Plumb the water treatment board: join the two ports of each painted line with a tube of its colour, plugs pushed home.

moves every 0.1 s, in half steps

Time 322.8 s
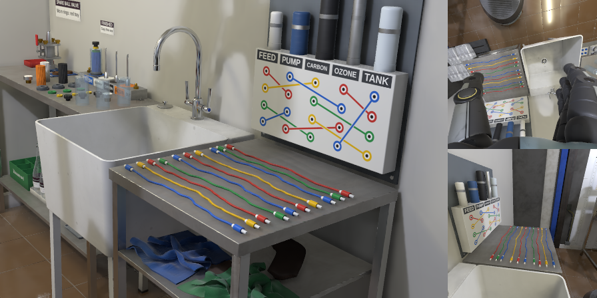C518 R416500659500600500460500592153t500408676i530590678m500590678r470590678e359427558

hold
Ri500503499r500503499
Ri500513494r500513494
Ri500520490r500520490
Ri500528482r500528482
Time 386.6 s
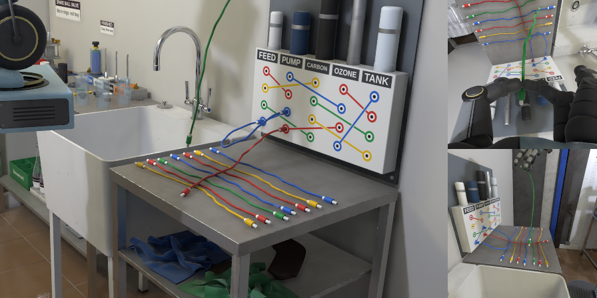C518 R512522640525594524451491587000t500487658i530607670m500510661r470608669e399423567

R439570584498468508500i500498501m500476483r500496502
R462590578497472510500
R484606568495478511500t500516489i500498501m500474482r500498501
R498612564493484510500e578524575
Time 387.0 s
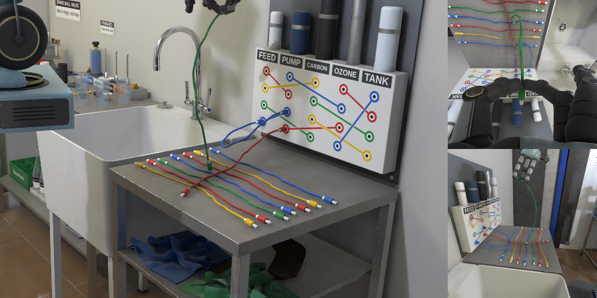C518 R502541657514596525435490575000t500487658i530604671m500510661r470604671e410425576

R504612564493490510500t500517489i500497501m500473481r500498501
R508612565493492508500
R512612564493494508500t500518487i500498501m500472479r500498502
R515610563493498508500
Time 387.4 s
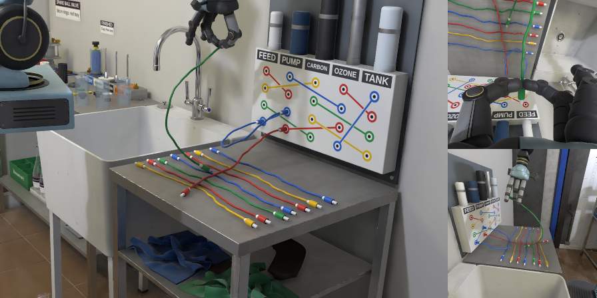C518 R504566671505598519430490571000t500487659i530601673m500510661r470602672e428433594

R514610565494498507500t500519487i500498501m500471478r500498501
R516608565494498507500t500519486i500498501m500470477r500497501
R519604564494500507500e562572585
R524602566496502507500t500520486i500498501m500469476r500498501e558576584
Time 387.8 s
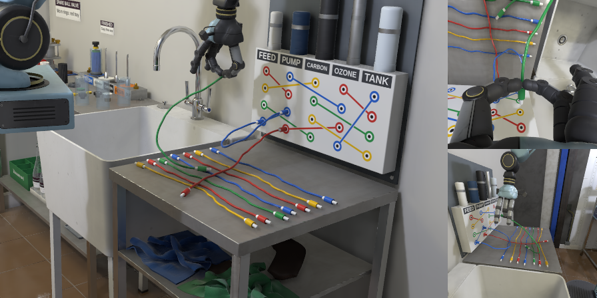C518 R507589685499599513430490571000t500487659i530600673m500510661r470599674e443448613

R530598567496502505500
R547588568499504504500t500521485i500498502m500468475r500498501
R567572568503508503500i500498501m500467474r500498501
R577556565503508503500
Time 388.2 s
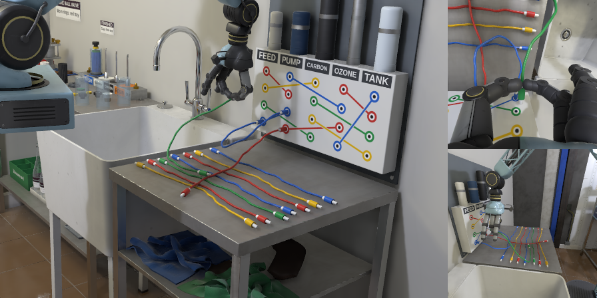C518 R517609700495599512433488573000t500488659i530598675m500510661r470598675e457467629

R571542555504506501500t500522484i500497501m500466473r500498501
R558534542504504499500
R543526531
R530518519
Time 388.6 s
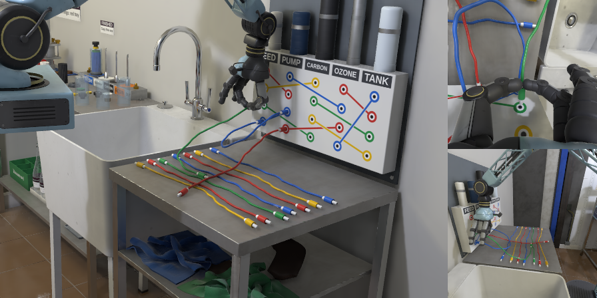C518 R529617710494599513435486575000t500488659i530596676m500510661r470596676e466482635

R514506508i500499501m500467474r500498501
Rt500519486i500498501m500469477r500497501
Rt500516489i500495502m500474482r500494502
Rt500513492i500493503m500478486r500493503
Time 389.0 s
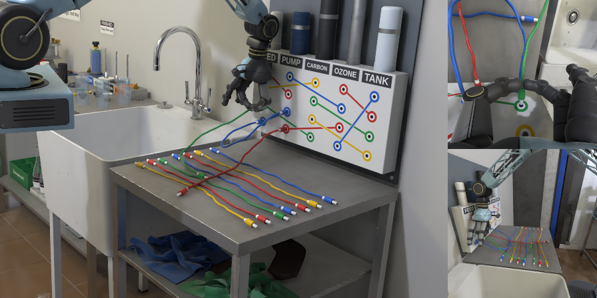C518 R531618711495599514435486575000t500488659i530594677m500510661r470593677e467484636

Rt500511493i500497501m500481488r500497501
Ri500501500r500501500
R503502503
R510506509i500503499r500504499
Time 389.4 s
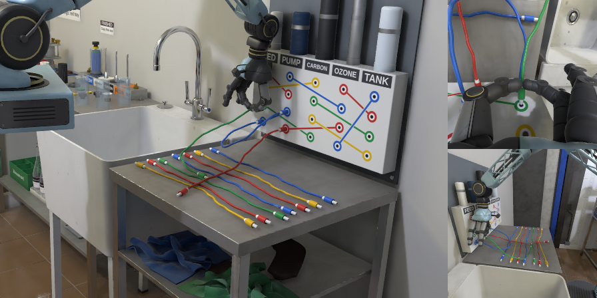C518 R531618712495599514435486575000t500488659i530592678m500510661r470591678e467484636

R511508512
R510508509
R508506507
R507504506
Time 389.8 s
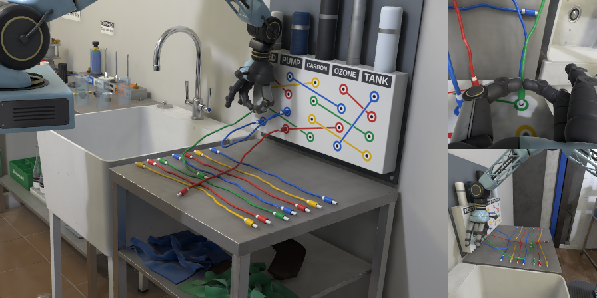C518 R533620714495599514435486575000t500488659i530593677m500510661r470594677e468487637

R507496506i500502499r500500499
R505482506e493496504
R505478504t500514491m500478485r500501499
Rt500516489m500475482
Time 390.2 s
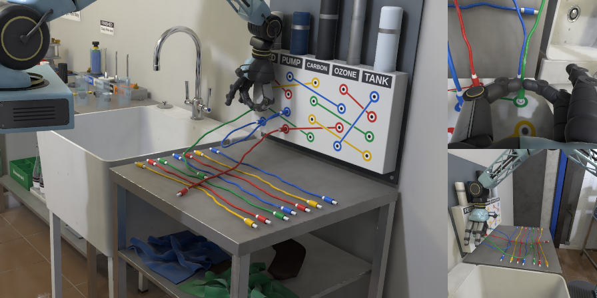C518 R534618714495599514435486575000t500487659i530594677m500510662r470593676e468487638

Rt500518487m500472479
Rt500520485m500469476
Rt500522483m500466472
R505488504t500523483
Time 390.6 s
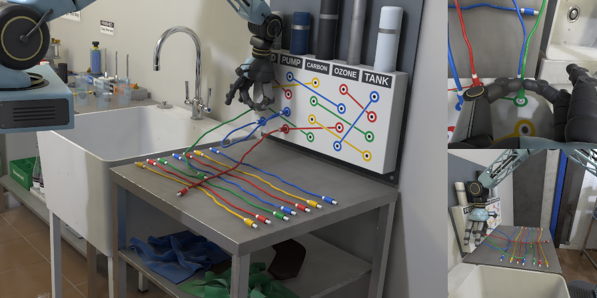C518 R534618714494599513435486575000t500488659i530594676m500510662r470594676e468487638

R503482503
R505480506504500495500m500465471
R509484511509496490500
R515486513512492487500
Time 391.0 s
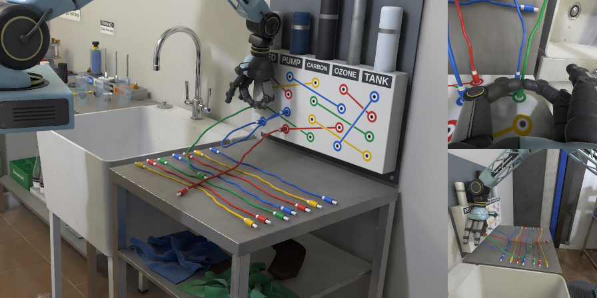C518 R534616715498599516433486573000t500487660i530595676m500510662r470594676e467485637

R516490511512488487500
R519486514512490489500t500524481
R522484517
R524486518
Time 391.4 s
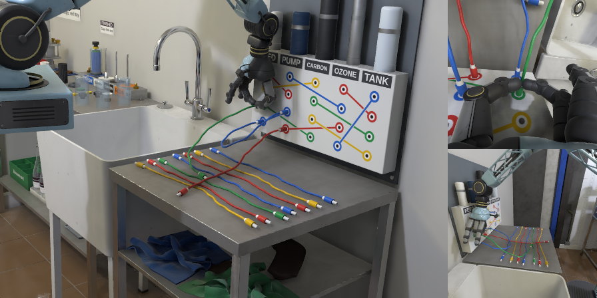C518 R535616716501598521429486569000t500487661i530595676m500509662r470594676e467483634

R518492516
R516490515504500495500
R516494515
R513494512
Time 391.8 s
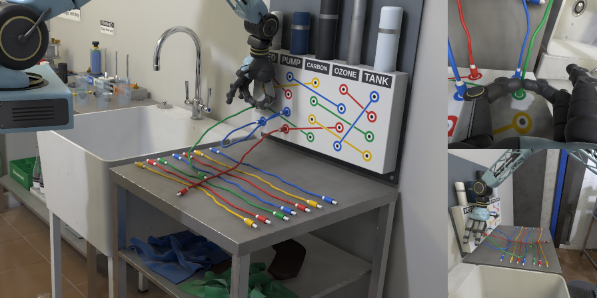C518 R535616716501598521429486569000t500487661i530595676m500509662r470594676e468483634

R508494507500500500500
R503496503497504503500
R502498501494508505500
R500498500495508503500
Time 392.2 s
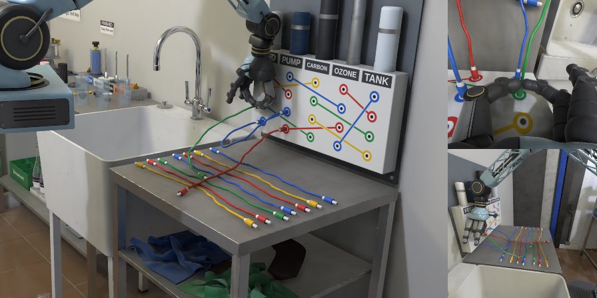C518 R535616716499598518432486572000t500487661i530595676m500509662r470594676e468484635

hold
hold
Rr500501500
R501498498500500500500t500517487i500509495m500475481r500509496
Rt500503495i500520489m500494493r500517491
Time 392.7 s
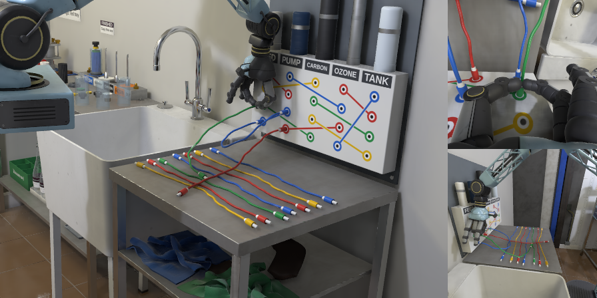C518 R535616716499598518432486572000t500487661i530596676m500509662r470597675e467484636

Rt500493498i500521488m500508498r500524484
Rt500492498i500516489m500509498r500519487
Rt500492498i500513489m500510499r500514490
Rt500496499m500505500
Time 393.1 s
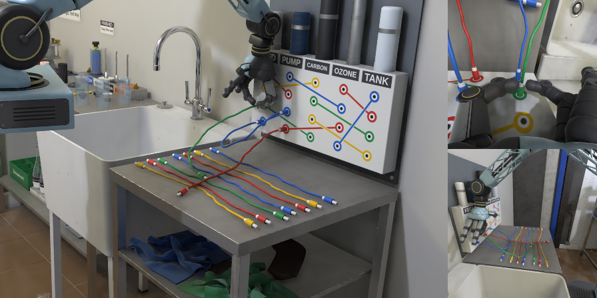C518 R535616716499598518433486573014t500480658i530618662m500517659r470621660e467484636

R500500500t500499500m500501501r500504497
Ri500503498
R497500497
R493500494
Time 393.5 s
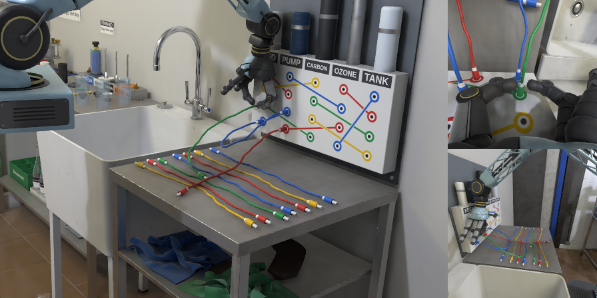C518 R535616716499598518433486573016t500479658i530625656m500518660r470625657e467484636

R487494488
R478484481
R465466471
R448452457
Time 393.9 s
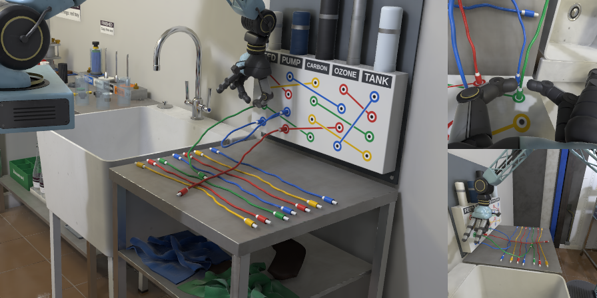C518 R530613712499598518433486573016t500479658i530625657m500518660r470625657e464477633

R428454441496500499500e444422471
R413466426492502500500e433422474
R409482421490508499500
R413498414489520501500
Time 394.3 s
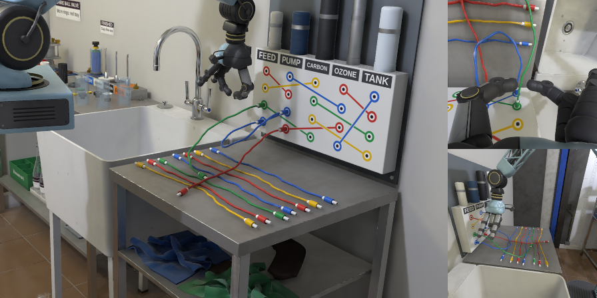C518 R513605697501599514434490575016t500479658i530625657m500518660r470625657e451460626

R422516406491538502500
R431528402493556502500
R441534403494566505500
R453538407496572505500e460484507
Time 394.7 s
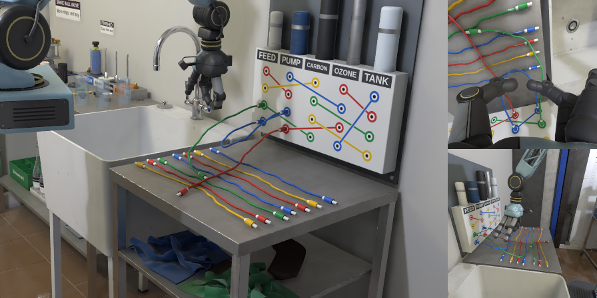C518 R497610676504599509468492594016t500479658i530625657m500518660r470625657e440451623

R459542413497574503500
R460540417499574502500
R464540416499572502500
R472540419499572504500
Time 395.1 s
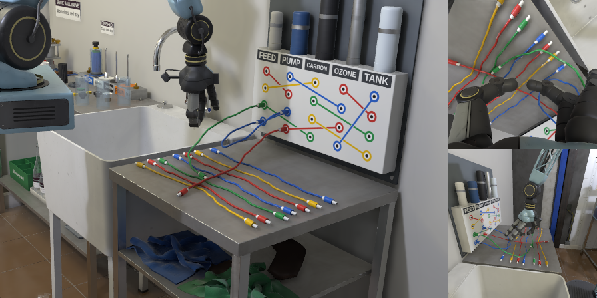C518 R489619657506600507524492597016t500479658i530625657m500518660r470625657e435450624

R477540429499572504500
R487540438499572502500
R507540454500570500500
R528538471500566500500e516534536
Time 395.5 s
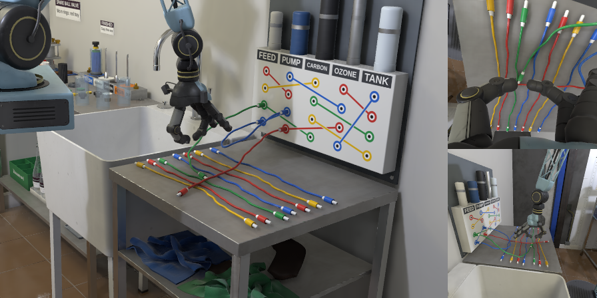C518 R487628643507600503572492569016t500479658i530625657m500518660r470625657e438453627

R537532488499556502500e515536540
R535522500502542501500e511532534
R522512502500522500500e504518520
Re503506505
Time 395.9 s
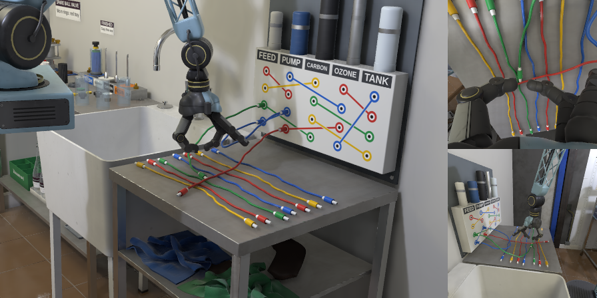C518 R493634642507600501590493542016t500479658i530625657m500518660r470625657e440460634

hold
hold
R498520499499494498500
R496542501497490497500
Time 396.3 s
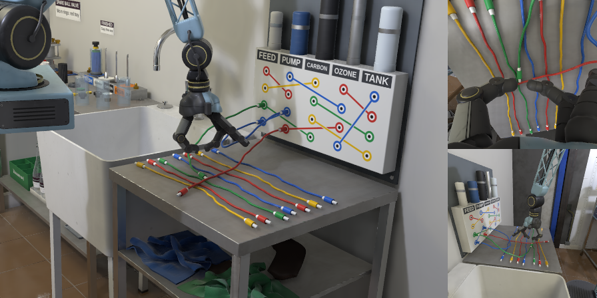C518 R493635642508600501589493544016t500479658i530625657m500518660r470625657e441461634

R495556503495488496500
R495556503495488496500
R496548501499492498500
R498540499501496498500
